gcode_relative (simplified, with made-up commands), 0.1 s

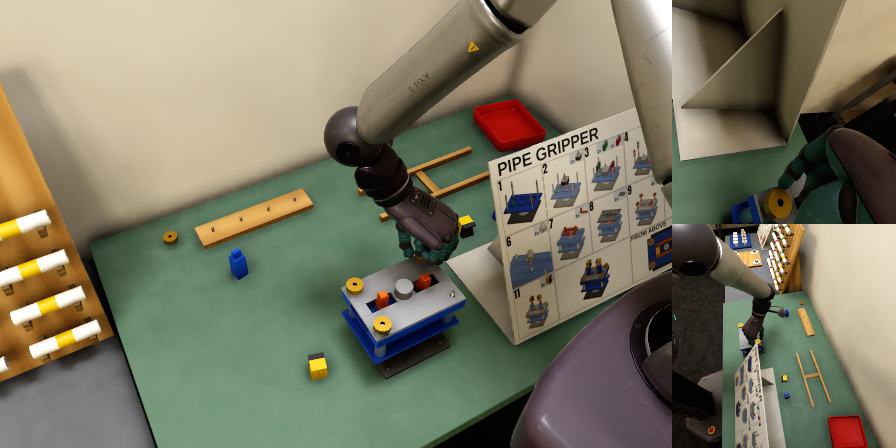R 426 -32 127, 1 0 -100, -83 -55 -1, 16, tips 14 24 124, 15 69 125, 7 42 72, -10 40 63, -22 39 57. Camera 64 432 807, 53 -43 -73, -63 -78 0

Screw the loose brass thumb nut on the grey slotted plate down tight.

G91 G1 X0.0 Y0.0 Z0.0 A-0.1 B0.1 C11.8 S16.3
M100 (ring) 0.2 0.0 1.2
